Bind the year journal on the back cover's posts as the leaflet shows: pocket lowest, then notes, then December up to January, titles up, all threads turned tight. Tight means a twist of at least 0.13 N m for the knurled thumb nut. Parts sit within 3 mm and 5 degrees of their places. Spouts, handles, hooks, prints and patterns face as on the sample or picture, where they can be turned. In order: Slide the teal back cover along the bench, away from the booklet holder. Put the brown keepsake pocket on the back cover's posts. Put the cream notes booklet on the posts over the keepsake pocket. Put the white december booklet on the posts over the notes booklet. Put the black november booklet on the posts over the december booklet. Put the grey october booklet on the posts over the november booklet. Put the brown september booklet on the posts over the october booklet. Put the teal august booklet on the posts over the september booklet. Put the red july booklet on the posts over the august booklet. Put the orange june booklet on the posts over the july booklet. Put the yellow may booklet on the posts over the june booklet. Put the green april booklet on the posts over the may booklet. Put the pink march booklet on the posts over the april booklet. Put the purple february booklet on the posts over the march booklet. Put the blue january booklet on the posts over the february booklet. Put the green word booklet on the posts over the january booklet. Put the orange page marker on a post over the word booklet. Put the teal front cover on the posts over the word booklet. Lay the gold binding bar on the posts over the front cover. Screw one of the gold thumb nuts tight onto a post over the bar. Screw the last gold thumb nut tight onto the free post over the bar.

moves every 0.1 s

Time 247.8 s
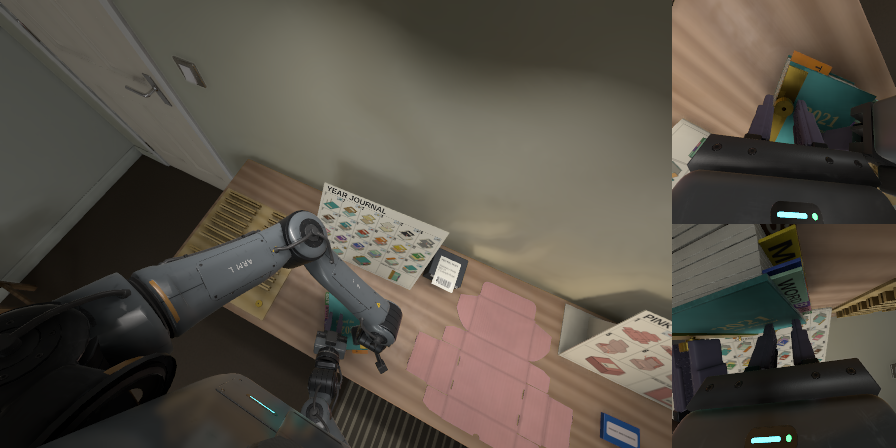C568 R499725261516556581402500520024e529645159 L522726248500600501401500484034e480613292 E529568

L501500499499495500500
L501500499499475500500
L500500499500453500500
L499500498500444500500
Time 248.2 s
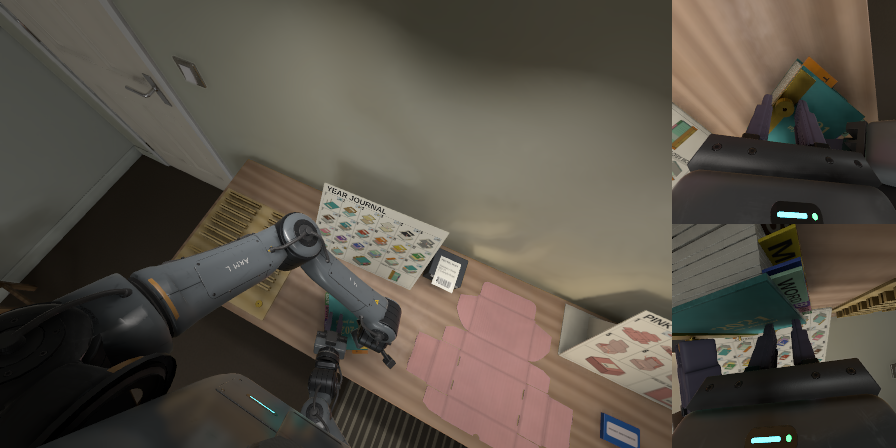C568 R499725261516556581402500520024e529645159 L522726248500600500414500449034e476617292 E529568

L500500499500442500500
L500500500501442500500e478523492
L500500499501443500500
L500501499500443500500
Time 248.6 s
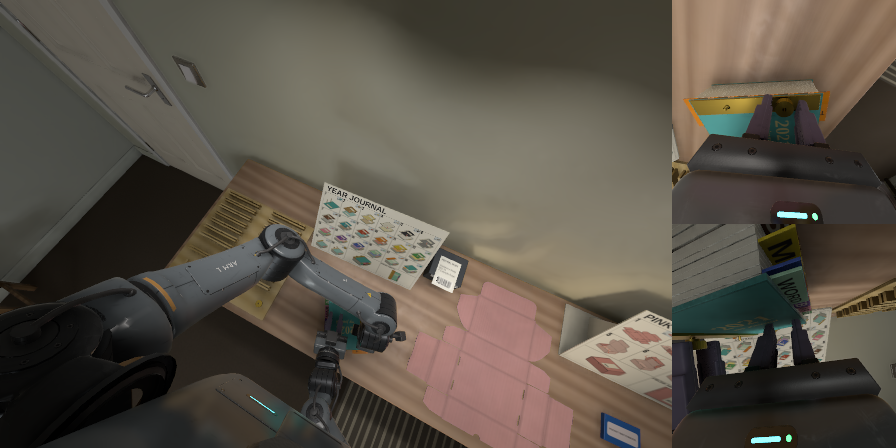C568 R499725261516556581402500520024e529645158 L522725248500600500485500401034e467626288 E529568

L500501500500442500500
L500500500500442500500
L500500499500443500500
L500500499500443500500
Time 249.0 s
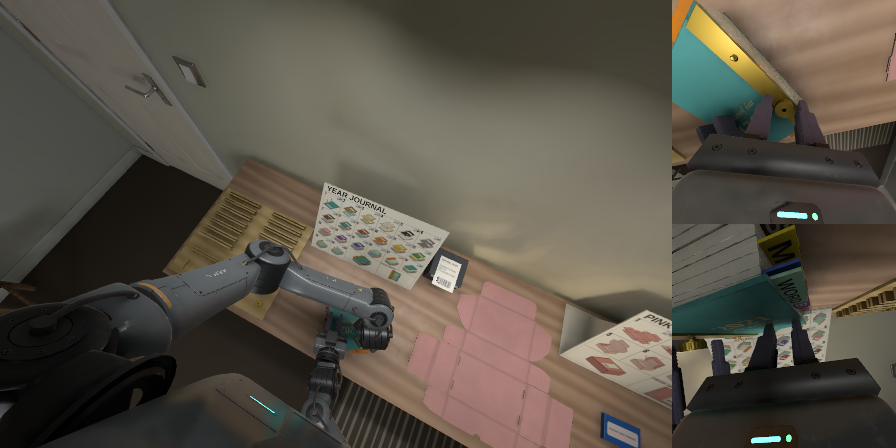C568 R499725261516556581402500520024e529645158 L522725248500600500567500426034e458634282 E529568

L500500499500442500500e479518477
L500500499501442500500
L499501499501443500500
L500500499500443500500
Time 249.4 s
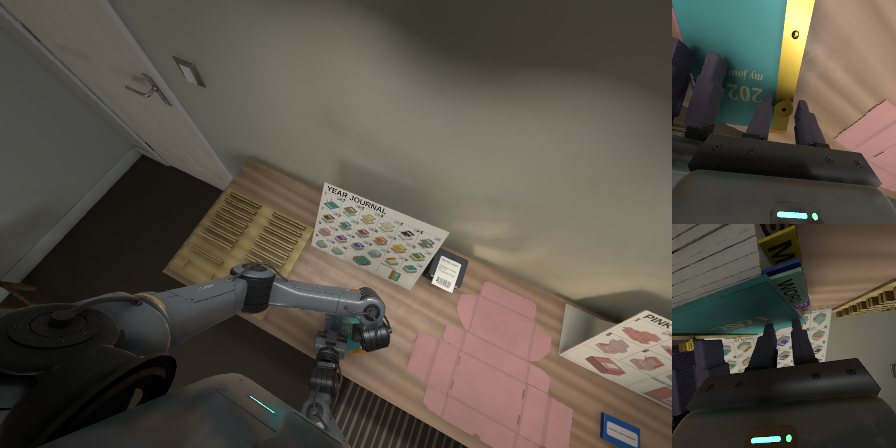C568 R499725261516556581402500520024e529645159 L522725248500600500600500505034e450642272 E529568

L500500499500443500500
L500500499500443500500
L500500500500443500500
L500500500501443500500
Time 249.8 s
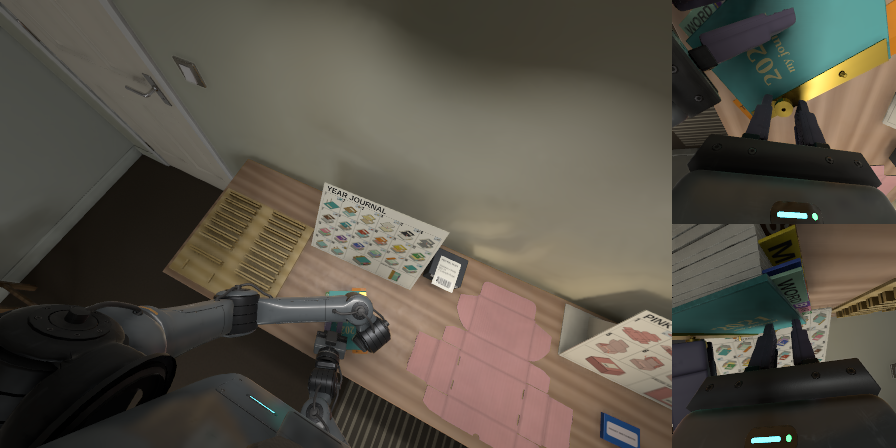C568 R499725261516556581402500520024e529645159 L522725248500600499559501580034e442647259 E529568

L501500499501442500500
L500500499500443500500
L500500499500443500500
L500500499501443500500
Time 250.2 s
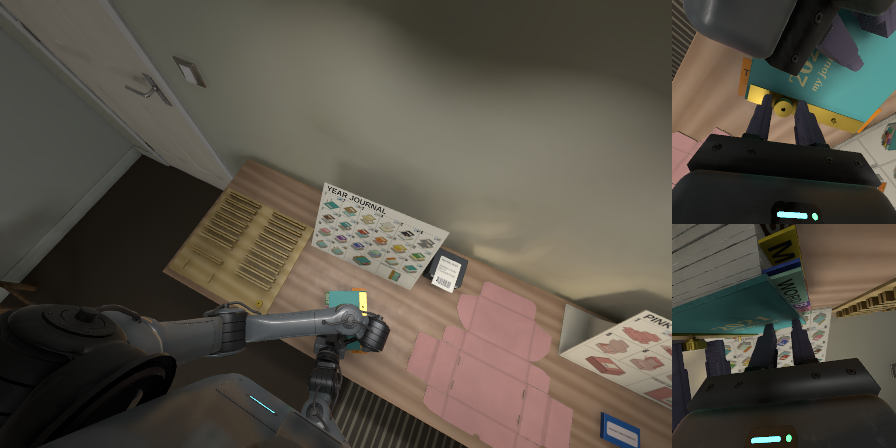C568 R499725261516556581402500520024e529645159 L522725248499600499475501597034e436649250 E529568

L500500500501443500500
L500500500501443499500
L501500500501443499500
L500500499500443500500
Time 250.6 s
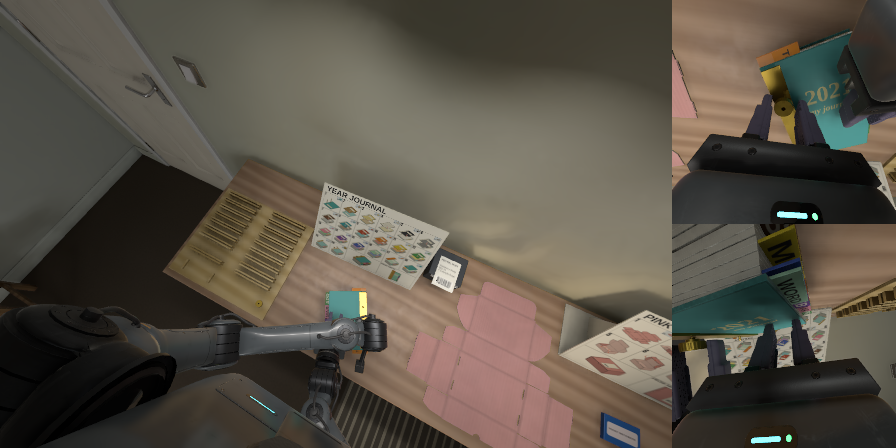C568 R499725261516556581402500520024e529645159 L522725248500600500409500542034e434649244 E529568

L500500499500447500500
L500500499500468500500
L500500500501489500500
hold
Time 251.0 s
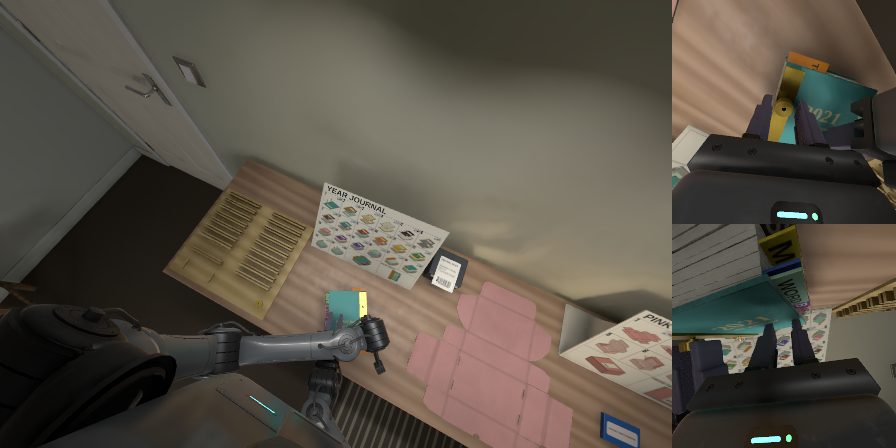C568 R499725261516556581402500520024e529645159 L522725248500600500400500491034e435649240 E529568

hold
L500500499500501500495
hold
hold
hold
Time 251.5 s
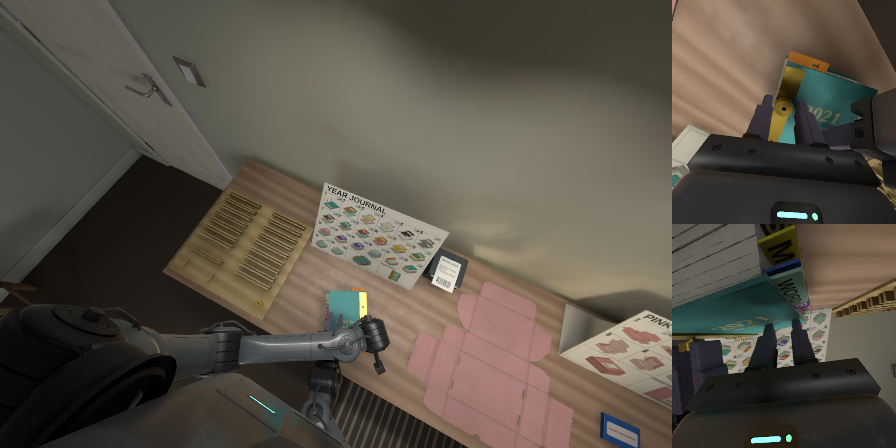C568 R499725261516556581402500520024e529645159 L522725248500600500400500492029e435649241 E529568

hold
L500501500500500500495
hold
L500501500500500500495
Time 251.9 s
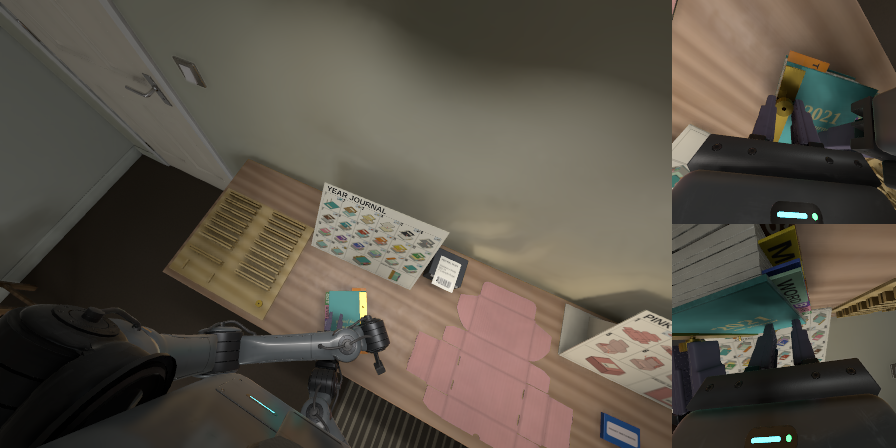C568 R499725261516556581402500520024e529645159 L522725248500600500400500492024e435649241 E529568

hold
hold
L500501500500504500500
L500501500500523500500
L500501500500543500500
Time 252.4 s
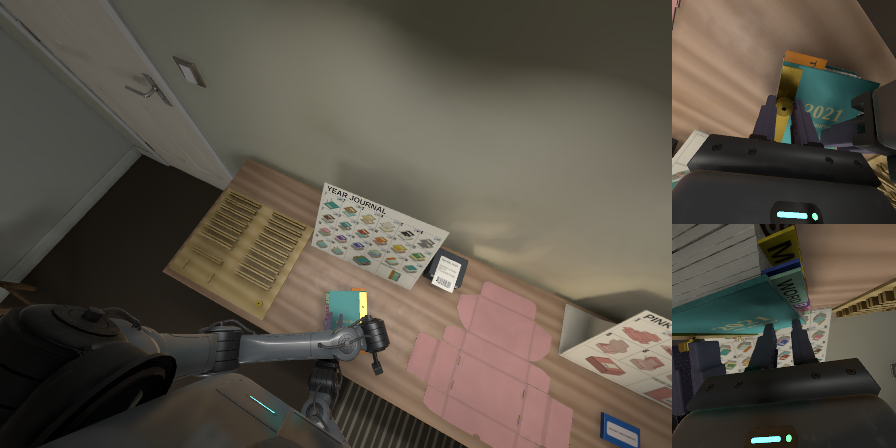C568 R499725261516556581402500520024e529645159 L522725248500600500400500507024e434649242 E529568

L500501500500552500500
L500501500500554500500
L500501500500555500500
L500501500500555500500
